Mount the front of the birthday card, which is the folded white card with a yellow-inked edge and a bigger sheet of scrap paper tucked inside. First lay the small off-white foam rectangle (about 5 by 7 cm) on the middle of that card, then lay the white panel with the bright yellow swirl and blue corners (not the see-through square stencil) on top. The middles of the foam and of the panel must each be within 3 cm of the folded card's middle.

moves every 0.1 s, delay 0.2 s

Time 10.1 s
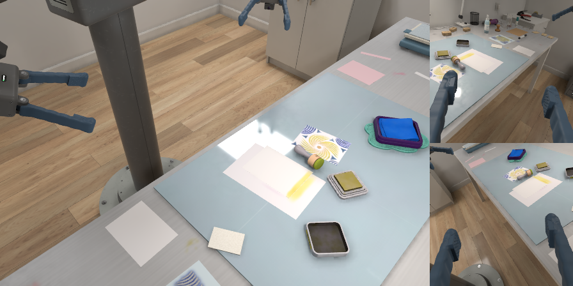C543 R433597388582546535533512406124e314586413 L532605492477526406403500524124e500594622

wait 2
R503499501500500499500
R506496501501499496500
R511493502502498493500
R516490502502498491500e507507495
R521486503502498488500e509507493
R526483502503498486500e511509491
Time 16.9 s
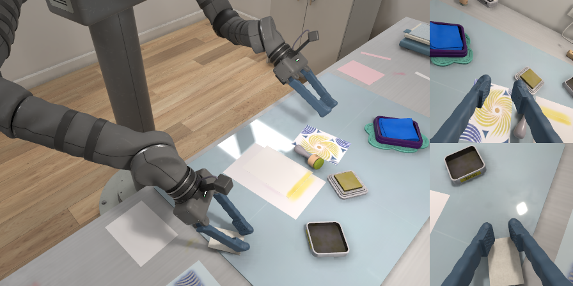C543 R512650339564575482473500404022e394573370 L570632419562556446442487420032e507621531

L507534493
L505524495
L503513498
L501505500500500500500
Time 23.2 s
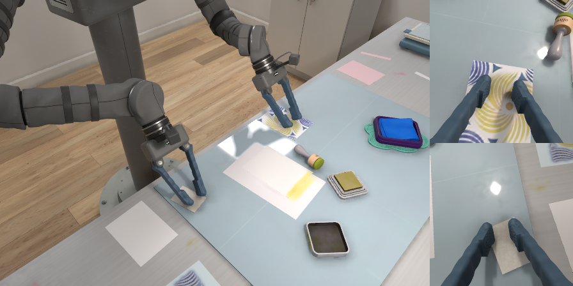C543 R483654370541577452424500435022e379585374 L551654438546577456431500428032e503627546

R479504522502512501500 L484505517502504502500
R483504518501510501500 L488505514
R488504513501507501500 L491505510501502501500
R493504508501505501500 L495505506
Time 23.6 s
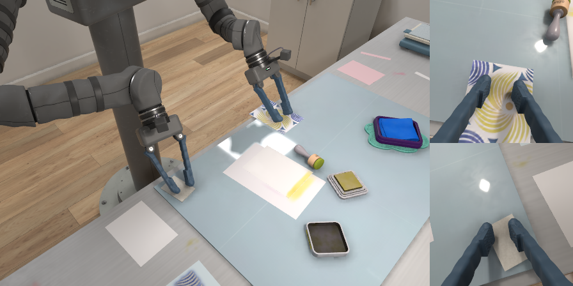C543 R476654377534578447416500446022e380588375 L546654444544578455428500431032e502628551

R496504504
hold
L499505501
hold
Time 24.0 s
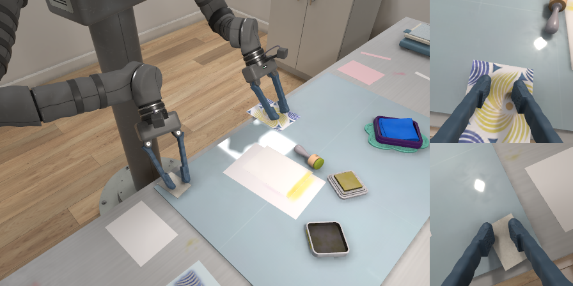C543 R474654379531578446413500451022e381591376 L544655445543578454427500431032e501628554

R498503503
R494503506501504501500 L499502501e497502498
R490503510501509501500 L499498501501500501540
R486504513501512501500 L498498503501500500540
R486503514501513500500 L497498504500500500540
R489500510501509500500 L494499506500500500540
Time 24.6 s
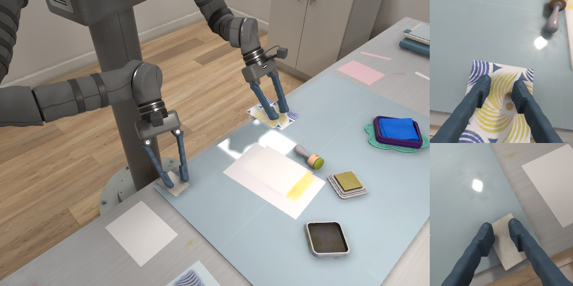C543 R472654381527578444410500456022e382593377 L544654446542579455427500431032e501629553

R494497506501504501540 L493500507500500500540
R496496503500497501540 L491500509500500500540
R497496502499490500540 L491500510500500499530
R496498503499485499540 L490500510
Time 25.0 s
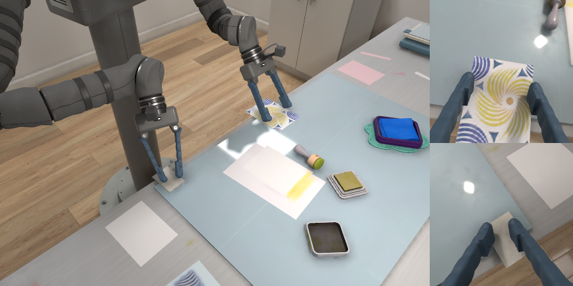C543 R469654384522579442406500465022e383595379 L542654447542578455427500431089e500629555

R496499504500482499533 L490500510
R496499504500481500500 L491500509499499500500
R495499504500481500500 L493500508
R495500504499483500500 L494501507
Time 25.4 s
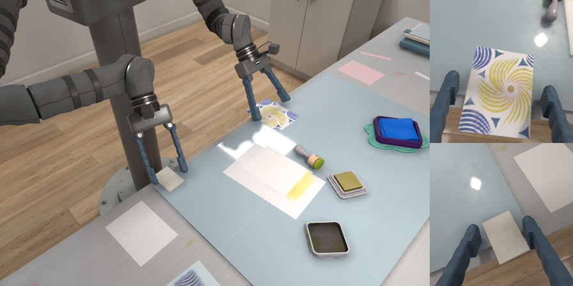C543 R468653385531578446413500451062e378591377 L539654451543578455427500431119e498630559

R496500504499485499500 L495500506
R497500502500490499500
L498500501
hold
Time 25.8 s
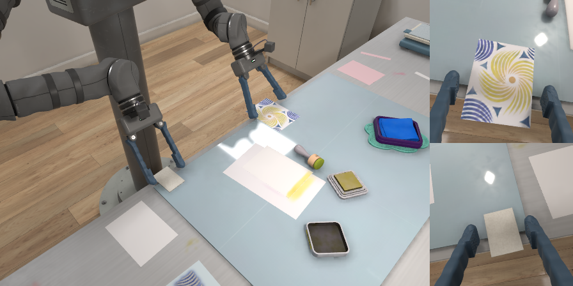C543 R466653387542577453426500432068e368584375 L537654454543578454428500431119e497631562

hold
R500500500
R500501500
R500503501500499500500 L500501500
R500507501500498500500 L499503500
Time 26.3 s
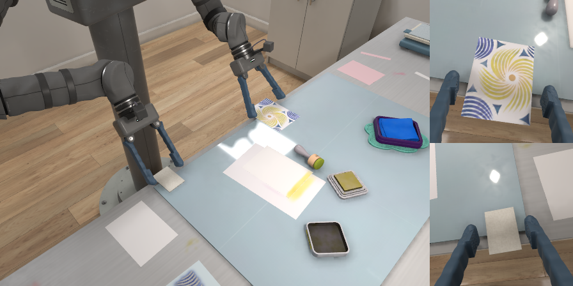C543 R466653387544578455428500431068e367583375 L536654454543578454428500431119e496631562

R500508501 L499505501
R500507500 L499507501e496502502
R500505500
L500503500
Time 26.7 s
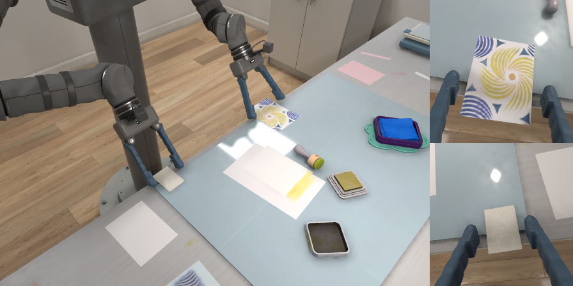C543 R466655387545578456429500429068e367584375 L536655454543578454428500431119e496631562

hold
R500501500500500500472 L500500499500500500476
hold
L500500500
hold
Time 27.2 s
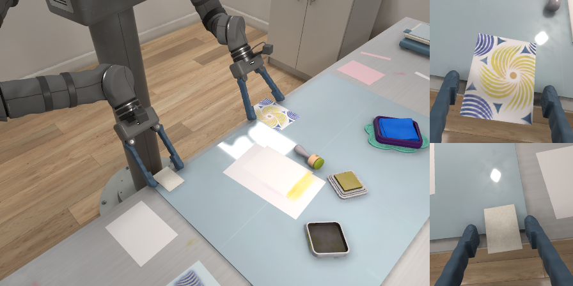C543 R466656387545577455429500429068e367584375 L536656454543578454428500431119e495631562

hold
hold
hold
hold
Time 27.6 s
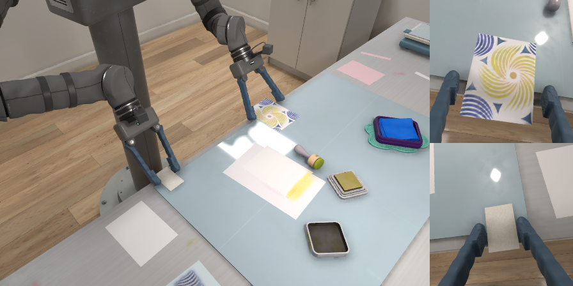C543 R466656387545578455429500429043e367584375 L536656454543578454428500431117e495631562

R500499499500500500496 L501501500
R501496499 L501496499
R501492499 L502490498
R503487497 L504480495498500498500
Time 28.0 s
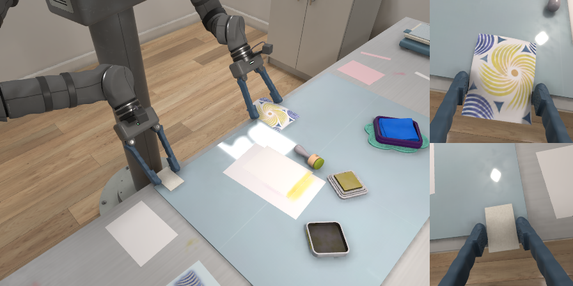C543 R466656387545578455429500429043e367584375 L536656454544578455428500431096e495631562

R505483495 L507472492497500497500
R509482491 L512465487495500495500
R513482488 L516461483495500495500e510495482
R514485486 L518462482495500495500e511495481
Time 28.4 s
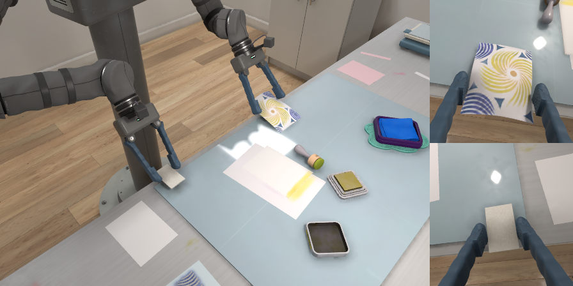C543 R467651386545578455429500429042e367583374 L537649452545576453428500431096e497631560

R513489487 L516467483495500496500e510495482
R509494491 L511479488
hold
hold
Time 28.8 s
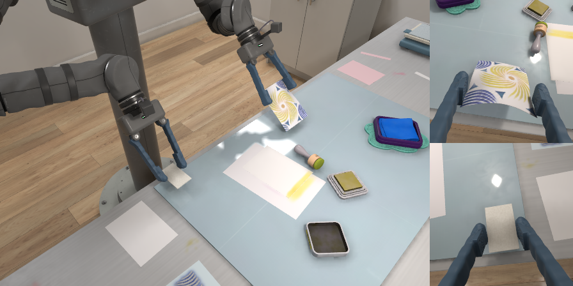C543 R471646381545578455429500429042e369580373 L543636446549570448428500431096e501629554

L500500500500500499500
hold
hold
R511496503
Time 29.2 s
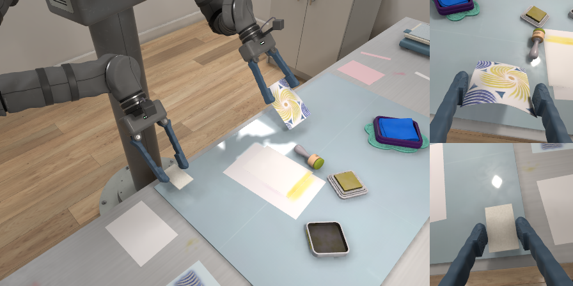C543 R472646380545578455429500429042e370580373 L544635445550569448428500431096e502628553

R524492505
R541489509
R550488510500499501500e552509500
R556489512
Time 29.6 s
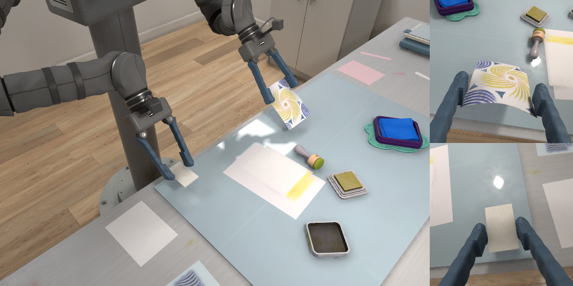C543 R477644382545578455429500429042e373581373 L544635445550569448428500431096e502628553

R558490512501498501500
R558494513
R558496512
R558499513500499500500
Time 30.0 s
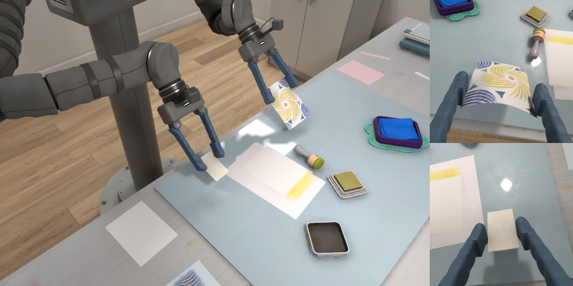C543 R496641386544579457430500428042e392585374 L544635445550569448428500431096e501628553

R559500513501499500500
R558500513501498500500
R556500512
R548500510
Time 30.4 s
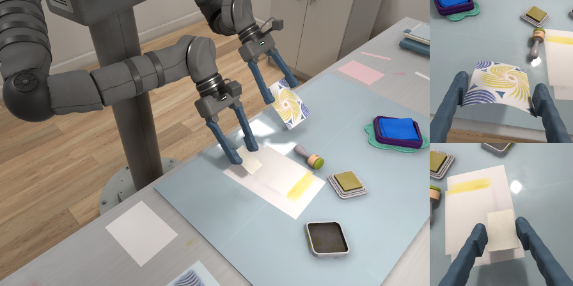C543 R517640390544579458431500428042e412587379 L544635445550569448428500431096e501628553

R537500508500499500500
R522500505
hold
hold
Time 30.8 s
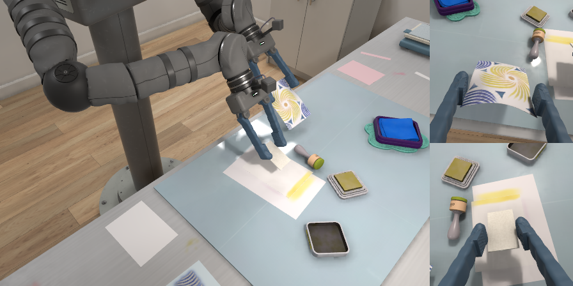C543 R533640394544580459432500427042e427587386 L544635445550569448428500431096e501628553

hold
R500507500497500497500
R500513500494500493500
R500522501490501489500
R500525501488501487500
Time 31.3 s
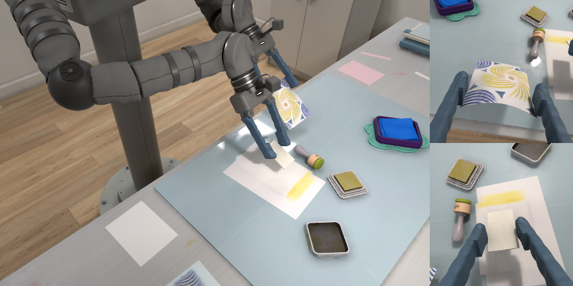C543 R535640394545579458432500427042e429587387 L544635445550569448428500431096e502628553

R500526502489500489500
R500523503492500492500
R500517502496500495500
R500510501499500498517
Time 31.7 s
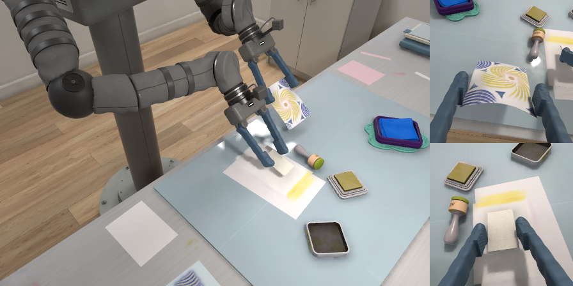C543 R535649394554567449432500427042e426595390 L544635445550569448428500431096e502628553

R500504500
hold
hold
hold
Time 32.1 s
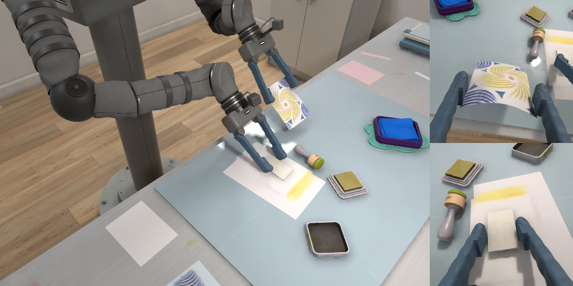C543 R535653395557563447432500427042e425598391 L544635445550569448428500431096e502628553

hold
R500498500
R497489501
R493478501501500501500
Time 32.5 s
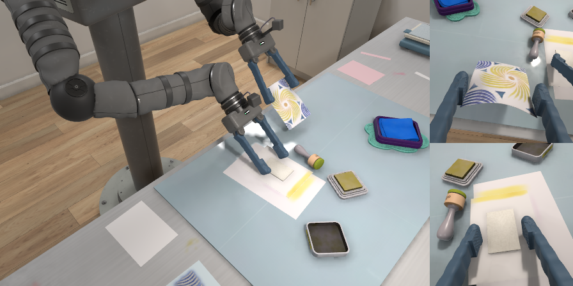C543 R535653395557563447432500427059e425598391 L544635445550569448428500431096e502628553

R481469498502500502500 L496500496
R468467494503500503500 L491499491
R456472489503500504500 L484499484
R449478485503500504520 L479498480
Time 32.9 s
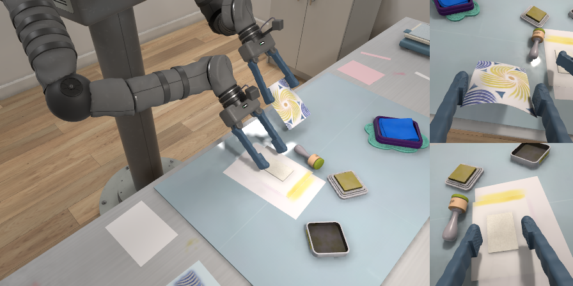C543 R531646395556564448432500427059e420595387 L543635445550569448428500431096e501629552

R446483482503500504500 L474498475500499500500
R445485482504500504540 L470498472
R444485482504501504539 L468498470500498500500e476505464
R444485482503501504538 L468498470500497500500
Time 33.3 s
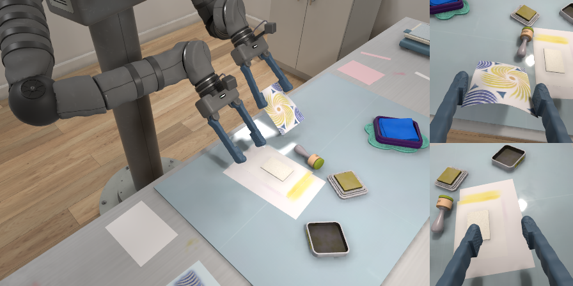C543 R516638390554568450432500427063e409591380 L537635439550569448428500431096e498630546

R444486482503501504500 L468498470500497500500
R446486482503500504500 L471498472500497500500
R454488485503500504500 L475498476
R463490488502500503500 L481499481
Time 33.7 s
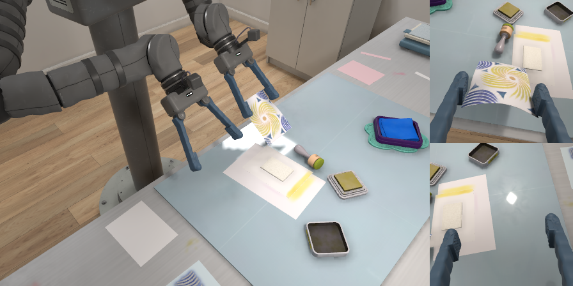C543 R494632383550573453432500427123e386582372 L525634427552569450430500428096e489631530

R478494493 L488499489500499500500
hold
hold
hold
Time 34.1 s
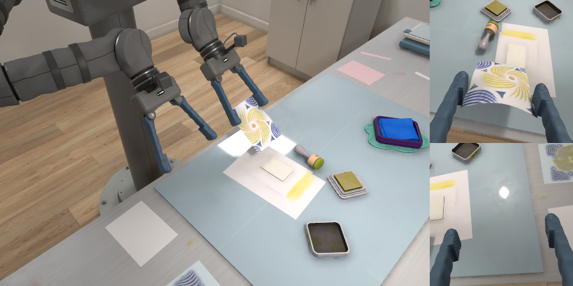C543 R482629379548575455432500427123e376576371 L519633421553569451432500427096e485630525

L502500489
L504499476
L507499462500500501500
L511499456501500501500
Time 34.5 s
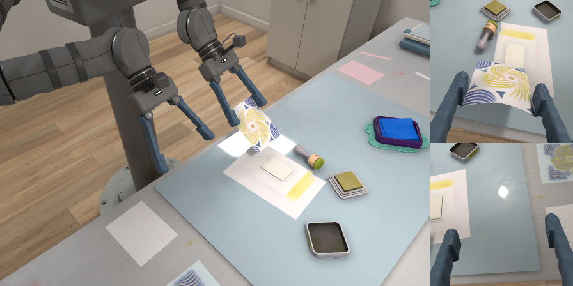C543 R482629379548575455432500427123e376576371 L519633420553569451432500427096e485630524

L519502455
L526506458501500501500
L527519468
L522533477500500501500
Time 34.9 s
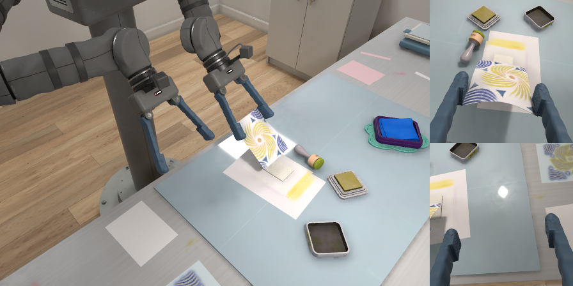C543 R482629379548575455432500427123e376577371 L524634404552570452432501427096e490621510

L514542488500500501500
L507543494
L503536498
L501527500
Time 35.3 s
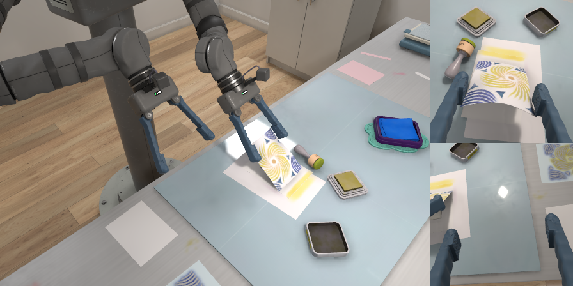C543 R482629379548575455432500427123e376576371 L530642396552571453432500426096e494618508

L500516500
hold
L500502500
hold
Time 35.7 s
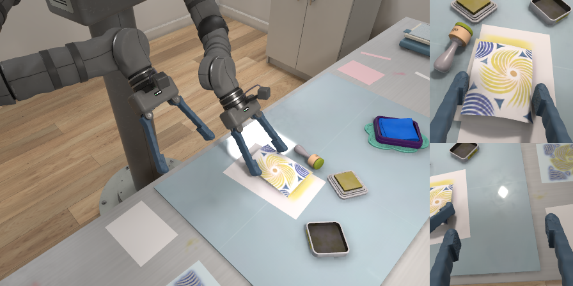C543 R482629379548575455432500427123e376576371 L531653396552571453432500426096e494619509

hold
L500500500501500501514
hold
L500500500500500500500
hold
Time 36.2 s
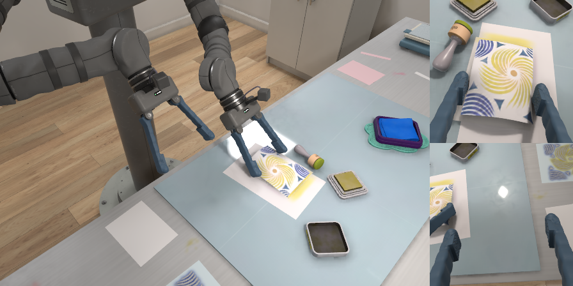C543 R482629379548575455432500427123e376576371 L531653396551572453432500426096e494618509

hold
hold
L499495501
L497485503501500501500
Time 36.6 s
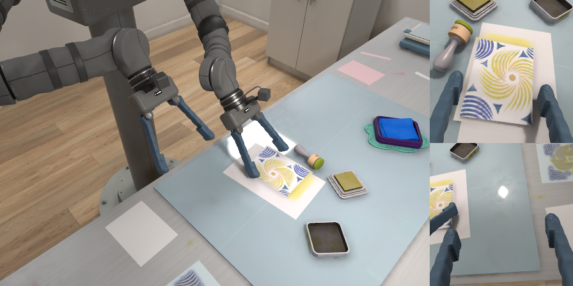C543 R482629379548575455432500427123e376576371 L531653396551572453432500426110e494618509

L494473509
L489464518501500501500e491508505
L485463528501500501505
L482466536502500502500
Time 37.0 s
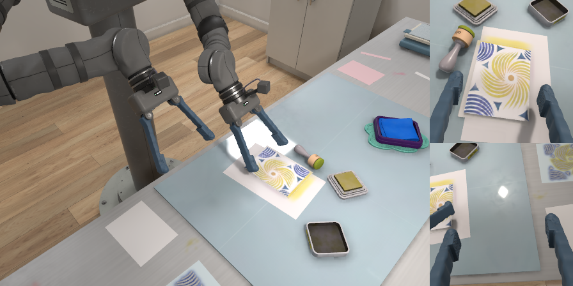C543 R482629379548575455432500427123e376576371 L529646399550573453432500427110e493619510

L480470541502500502512
L479473544
L481476541502499501513
L485480535
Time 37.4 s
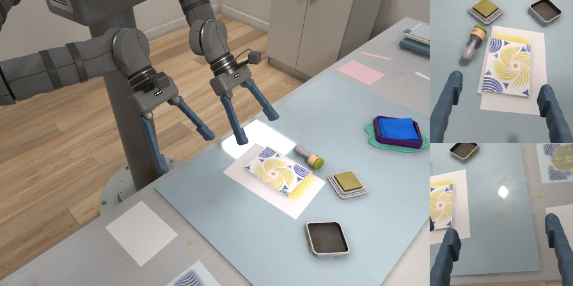C543 R482629379548575455432500427123e376576371 L523636410549574454432499427119e489624514

L489486524502499501500
L494493513
hold
L500500501
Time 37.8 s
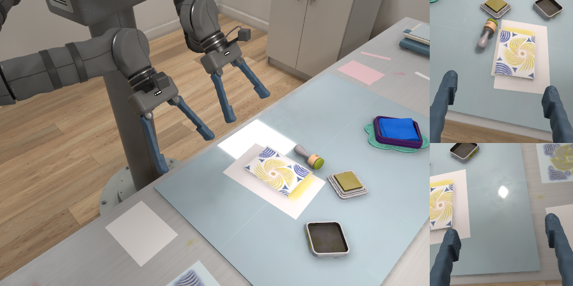C543 R482629379548575455432500427123e376576371 L518629421548575455432499427124e482629518

hold
hold
hold
hold
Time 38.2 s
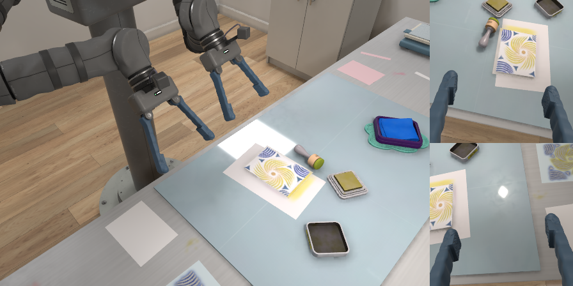C543 R482629379548575455432500427123e376576371 L518629422548575455432500426124e481629518

hold
hold
hold
hold
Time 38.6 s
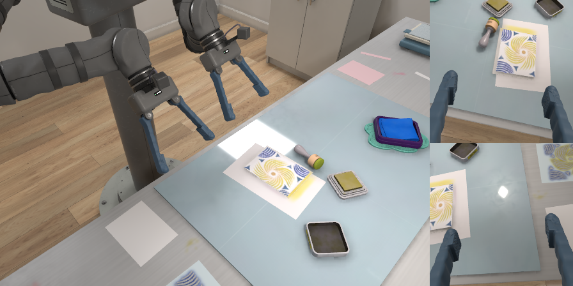C543 R482629379548575455432500427123e376576371 L518629422548576456432500426124e481629518

hold
hold
hold
hold
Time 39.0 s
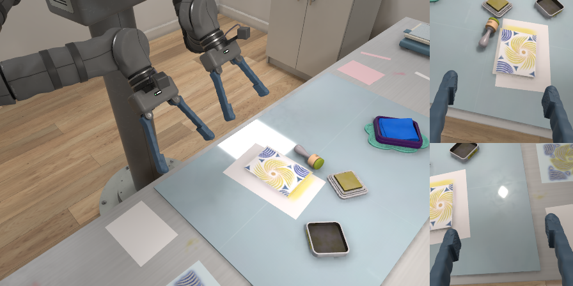C543 R482629379548575455432500427123e376576371 L518629422548576456432500426124e481629518

done
